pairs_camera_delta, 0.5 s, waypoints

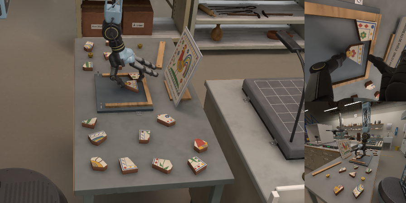R -104 -96 1771, 24 76 60, 96 -29 -2, 63, tips 0 -39 176, 30 126 155, 0 47 178, -30 124 157. Base. Camera 1013, 7 -81 -58

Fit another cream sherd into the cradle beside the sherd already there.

position x=+15 y=+9 z=-15 rotation rx=+0.8 ry=+1.9 rz=-2.5 grip=+1 thumb thumb_x=+0 thumb_y=+0 thumb_z=+0 middle middle_x=+0 middle_y=+0 middle_z=+0 ring ring_x=+0 ring_y=+3 ring_z=-3 | base forward=+0 left=+0 turn_left=+0.0
